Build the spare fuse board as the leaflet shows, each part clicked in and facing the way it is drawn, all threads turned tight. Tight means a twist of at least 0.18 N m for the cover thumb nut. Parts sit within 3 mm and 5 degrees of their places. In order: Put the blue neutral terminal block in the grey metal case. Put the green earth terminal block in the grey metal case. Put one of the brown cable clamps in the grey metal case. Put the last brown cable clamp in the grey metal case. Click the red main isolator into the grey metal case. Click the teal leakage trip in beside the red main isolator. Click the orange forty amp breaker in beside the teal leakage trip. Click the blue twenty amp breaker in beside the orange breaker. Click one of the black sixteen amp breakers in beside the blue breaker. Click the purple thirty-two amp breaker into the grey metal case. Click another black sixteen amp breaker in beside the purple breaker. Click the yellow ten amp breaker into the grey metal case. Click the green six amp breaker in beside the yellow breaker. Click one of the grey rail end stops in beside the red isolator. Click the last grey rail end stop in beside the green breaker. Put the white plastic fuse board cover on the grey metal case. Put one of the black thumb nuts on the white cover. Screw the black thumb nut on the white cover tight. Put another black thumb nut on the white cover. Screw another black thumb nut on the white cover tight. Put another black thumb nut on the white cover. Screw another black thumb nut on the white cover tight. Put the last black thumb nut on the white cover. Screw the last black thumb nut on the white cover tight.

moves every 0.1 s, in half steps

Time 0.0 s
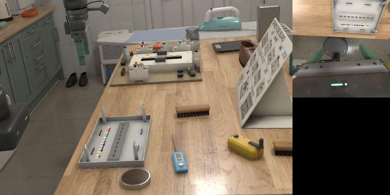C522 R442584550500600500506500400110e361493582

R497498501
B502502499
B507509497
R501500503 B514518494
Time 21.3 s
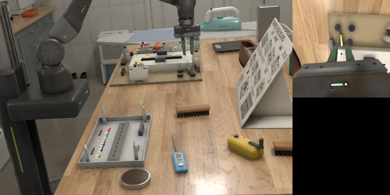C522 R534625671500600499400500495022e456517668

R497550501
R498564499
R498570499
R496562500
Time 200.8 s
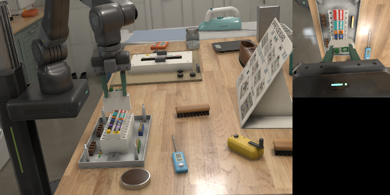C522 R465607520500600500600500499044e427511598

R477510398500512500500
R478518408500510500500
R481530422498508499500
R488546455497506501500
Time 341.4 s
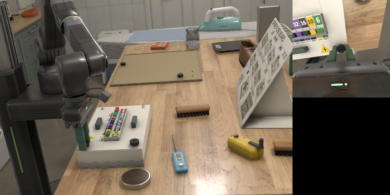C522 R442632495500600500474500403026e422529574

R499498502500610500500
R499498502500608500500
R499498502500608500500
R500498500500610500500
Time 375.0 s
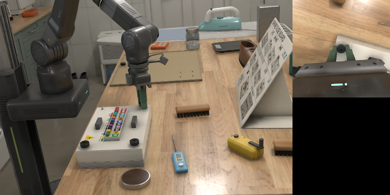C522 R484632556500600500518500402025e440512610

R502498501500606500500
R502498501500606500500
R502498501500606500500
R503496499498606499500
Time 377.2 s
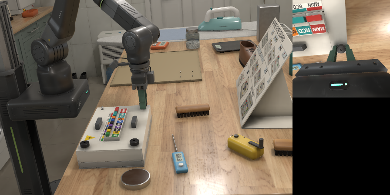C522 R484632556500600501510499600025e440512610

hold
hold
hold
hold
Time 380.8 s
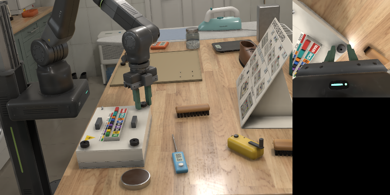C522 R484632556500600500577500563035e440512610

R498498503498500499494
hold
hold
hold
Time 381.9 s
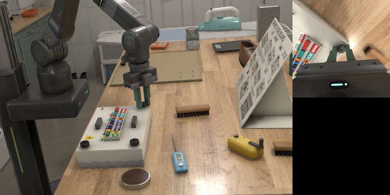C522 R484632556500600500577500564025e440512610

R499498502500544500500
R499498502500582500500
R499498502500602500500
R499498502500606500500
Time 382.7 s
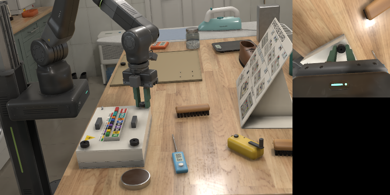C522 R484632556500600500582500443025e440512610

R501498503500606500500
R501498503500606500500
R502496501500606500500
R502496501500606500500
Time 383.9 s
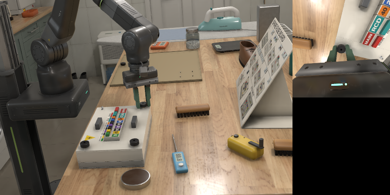C522 R484632557500600500402500482025e440512610

R500496500500606500500
R498496499498604499500
R498496499497604501500
R498496499499606502500
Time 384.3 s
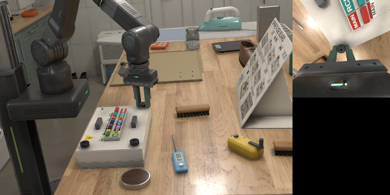C522 R484632556500600500418500557025e440512610

R498496499500606500500
R498496499500606500500
R498496499500606500500
R497496501499598502500
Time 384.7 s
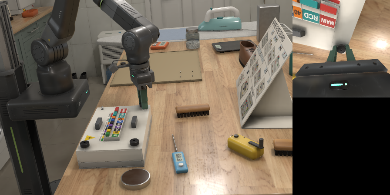C522 R484632556500600501482499598025e440512610

R497496501499562502500
hold
hold
hold
R497496501498500499510
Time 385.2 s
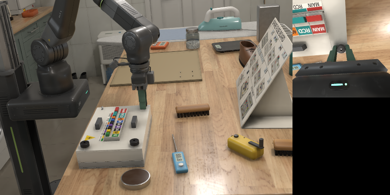C522 R484632556500600500510500600025e440512610

hold
R497496501500500500500
hold
hold
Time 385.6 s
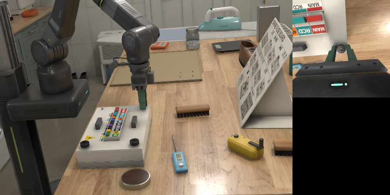C522 R484632556500600500510500599035e440512610

hold
R499498502500476500500
R499498502500434500500
R498498503500406500500
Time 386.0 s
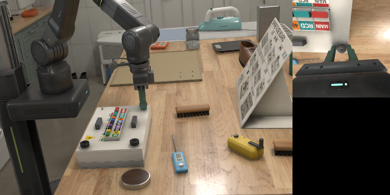C522 R484632556500600500488500599035e440512610

R498498503500396500500
R498498503500394500500
R499498502500394500500
R499498502500394500500
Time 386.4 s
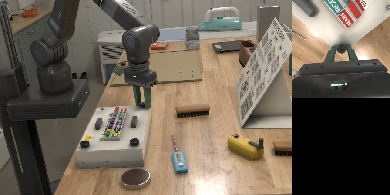C522 R484632556499600500422499562035e440512610

R499498502500394500500
R498498503500396500500
R498498503501396498500
R498498503501394498500
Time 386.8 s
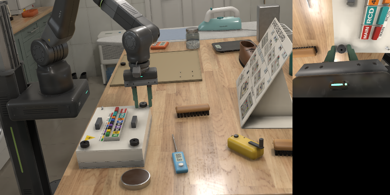C522 R484632556500600500401500489035e440512610

R497498501500394500500
R497498501498394499500
R499498502498396499500
R498498503500396500500
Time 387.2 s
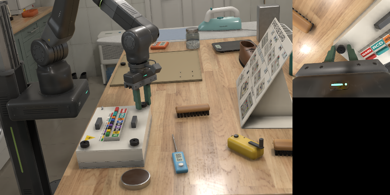C522 R484632556500600500438500422035e440512610

R498498503500394500500
R499498502500394500500
R499498502500394500500
R499498502500394500500
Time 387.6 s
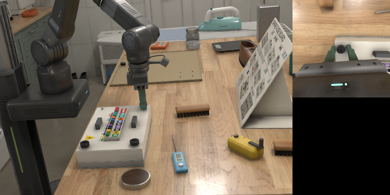C522 R484632556500600501512501401035e440512610

R496498502498396499500
R496498502498396499500
R498498503500394500500
R499498502500394500500
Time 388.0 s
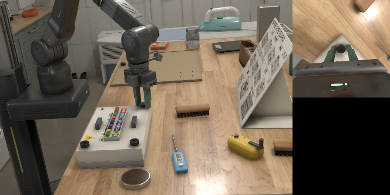C522 R484632556500600500578500438035e440512610

R499498502498394499500
R499498502498394499500
R498498503500396500500
R498498503500396500500
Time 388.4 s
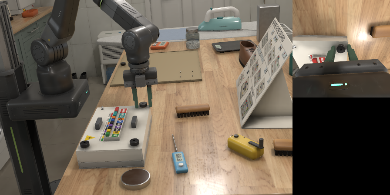C522 R484632556500600500599500511035e440512610

R499498502500394500500
R499498502500418500500
R499498502500460500500
hold
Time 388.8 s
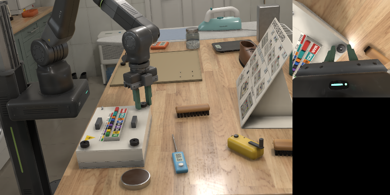C522 R484632556500600500578500563035e440512610

hold
R496498502498500499494
hold
hold
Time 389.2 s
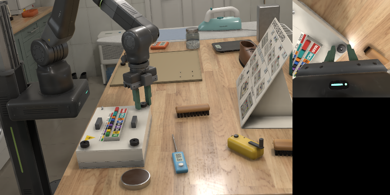C522 R484632556500600500577500564035e440512610

hold
R499498502500500500494
hold
R499498502500500500494
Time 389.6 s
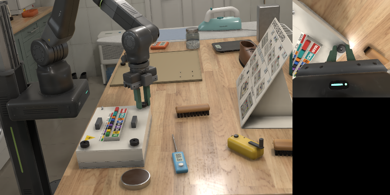C522 R484632556500600500577500564025e440512610

hold
hold
hold
R499498502500546500500
R499498502500590500500
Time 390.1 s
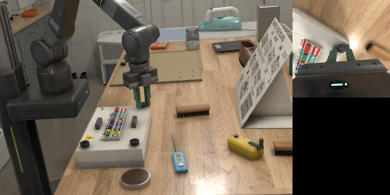C522 R484632556500600500590500544025e440512610

R499498502500608500500
R499498502500608500500
R499498502500608500500
R499498502498608499500
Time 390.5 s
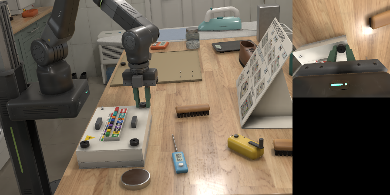C522 R484632556500600500594500467025e440512610

R499498502498610499500
R501498503500610500500
R501498503501608498500
R502498501500608500500
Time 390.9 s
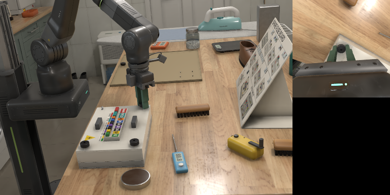C522 R484632556500600500541500409025e440512610

R502498501500610500500
R502498501498610499500
R502498501498608499500
R500498500498608499500
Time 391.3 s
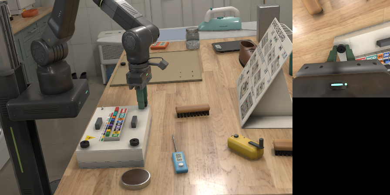C522 R484632556499600500462500408025e440512610

R500496500498610499500
R500496500498610499500
R500496500498608499500
R500496500498608499500
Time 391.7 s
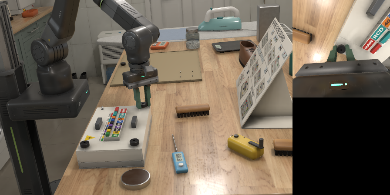C522 R484632556499600500407500464024e440512610

R499496502500610500504
R499496502500602500500
R499496502498566499500
hold
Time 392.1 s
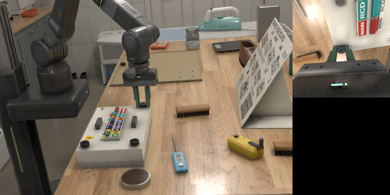C522 R484632556500600500402500520024e440512610

R500496504500508500500
hold
hold
hold
R501496503501536498500
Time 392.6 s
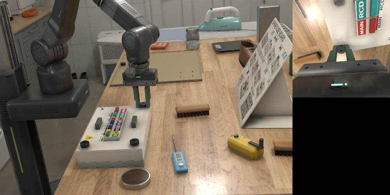C522 R484632556499600500402499521024e440512610

R501496503501562498500
R501498503500548500504
hold
R499498502498506499500
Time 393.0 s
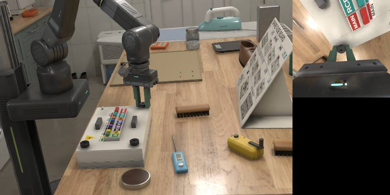C522 R484632556499600500413499549026e440512610

hold
hold
hold
hold
R499498502500502500510
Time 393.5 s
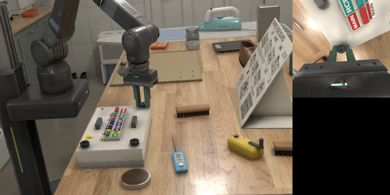C522 R484632556500600500413500549026e440512610

hold
R499498502
hold
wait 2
R498482503
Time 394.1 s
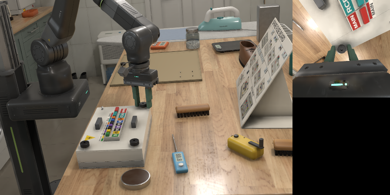C522 R484632556499600500413499550036e440512610

R498464503
R498450506501498498500
R496444514500494500503
R491450544500484500500
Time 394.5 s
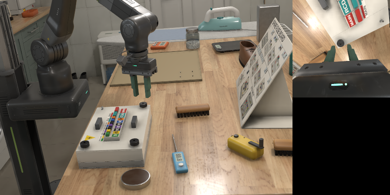C522 R484622558500600500412500547036e436508613

R487462577500474500500
R483474598500468500500
R482482604500464500500
R481490606500462500500
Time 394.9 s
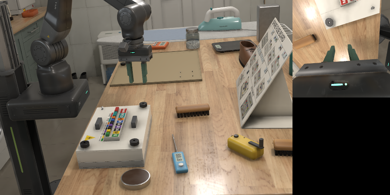C522 R480617579500600500403500524039e428501626

R481492609500462500500
R481494609500462500500
R481496606502462501500
R481498606502462501500
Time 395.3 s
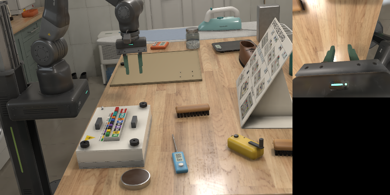C522 R476616602499600500400499495039e420495637

R482498607501464498500
R482498607501464498500
R481498606502462501500
R482500604502462501500
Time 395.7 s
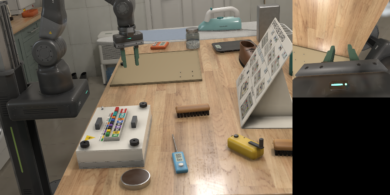C522 R472616625500600499405499468039e411492646

R483500605502462501500
R482500607502462501500
R482500607503464499500
R483498605503464499500
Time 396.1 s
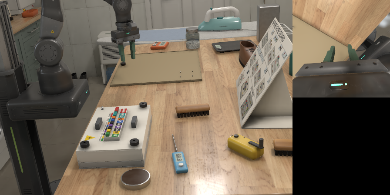C522 R468616647500600500418500443039e405491652

R483498605500462500500
R484500608500462500500
R484500608502462501500
R483500605503462499500
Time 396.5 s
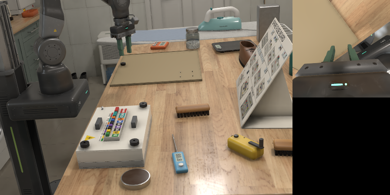C522 R464616670500600499438499422039e401491656

R483502605503464499500
R483504605502464501500
R485508606502462501500
R484512608502462501500
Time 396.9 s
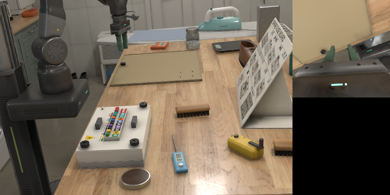C522 R460617693500600499462499408039e403492663

R484518608502462501500
R485526606502464501500
R487534600502466501500
R488550587502470501500
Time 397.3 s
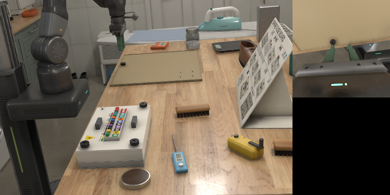C522 R457623715500600499488499401039e407495676

R490564572503474499500
R496558545503484499500
R498542518
R499522502
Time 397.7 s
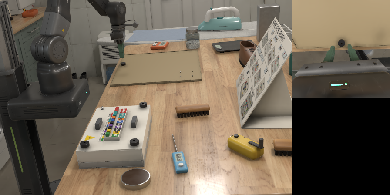C522 R455635723500600500497500400039e413500689

hold
hold
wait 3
R502500497
hold
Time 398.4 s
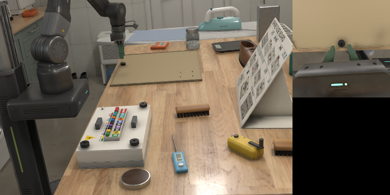C522 R456635723500600500497500400039e414501689

R500500496
hold
hold
R498510499
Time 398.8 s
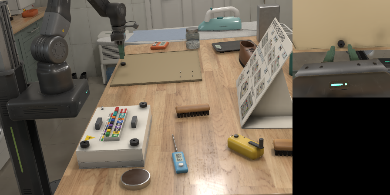C522 R456635722500600500497500400039e414501689

R498522499500498500500
R498534499
R498540499
R498536499
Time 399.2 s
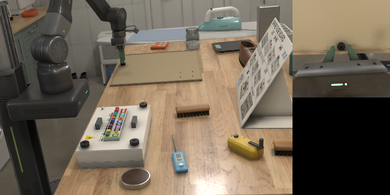C522 R456642723500600500498500400039e417504694

R498524499
R499512497
hold
hold
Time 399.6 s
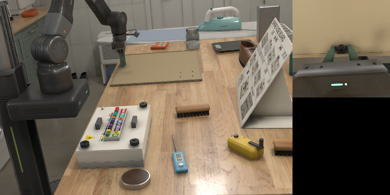C522 R456645722500600500498500400039e419506697

R498498499500500500461
hold
hold
hold
hold
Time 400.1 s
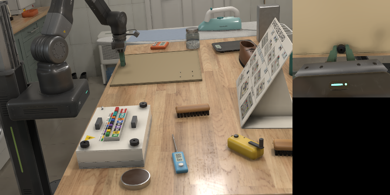C522 R455645723500600500498500400024e418506697

hold
R499500497
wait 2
R499484497
R499464497
R499434494
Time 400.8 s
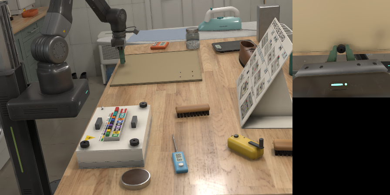C522 R455640722500600500498500400024e417504694

R500410486500496500500
R502402466500488500500
R504410446500480500500
R504430422500472500500
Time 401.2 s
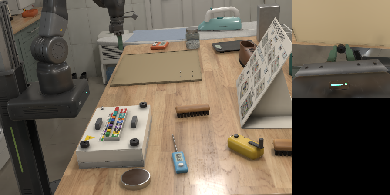C522 R456621714500600501509500400024e407495677

R505450406500466500500
R506468400497464501500
R507482405497466501500
R505492428498474499500
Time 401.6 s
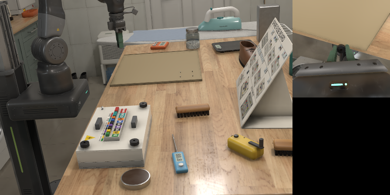C522 R458614694500600500533500406024e400491663

R502498447498482499500
R501500449498480499500
R503502436500476500500
R504500418500470500500
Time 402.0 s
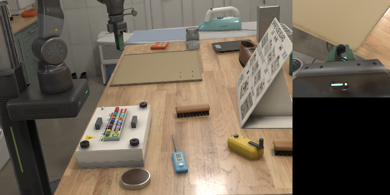C522 R458614681500600500549500413024e398490658

R502500402500466500500
R501500397498462499500
R499500396498462499500
R499500396498462499500
